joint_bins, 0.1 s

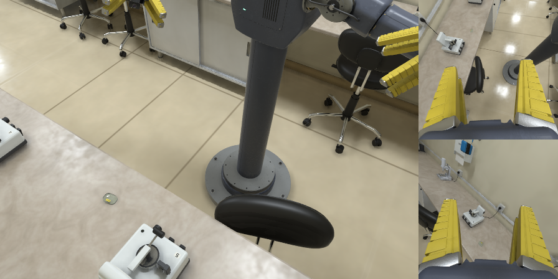R joints 79 59 -67 140 43 -45 -123, 541 -111 1303, 70 71 -7, 69 -65 32, 110. L joints -1 78 49 114 -91 121 -68, 353 459 1306, 30 -69 -66, -91 -42 2, 110. Camera 1006 538 1711, -50 -42 -76, -65 76 0

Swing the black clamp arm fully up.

128 128 128 128 128 128 128 255 126 138 111 120 152 108 118 255
